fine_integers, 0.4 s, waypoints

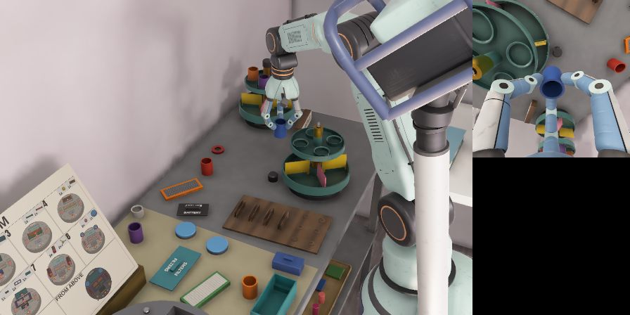R 358 -329 201, 1 1 -100, 99 -17 1, 31, tips 0 -22 147, 21 13 146, -21 12 146. Base. Camera -8 947 1025, 30 -76 -58, -94 -35 -3
35826,-32877,20110,23974,20264,186,3102,0,-2161,14656,2073,1251,14636,-2132,1250,14593,0,0,0

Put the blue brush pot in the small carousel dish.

28671,-37311,22383,24084,20339,28,1630,0,-1303,14341,1002,632,14215,-1140,658,14200,-4,-2,0
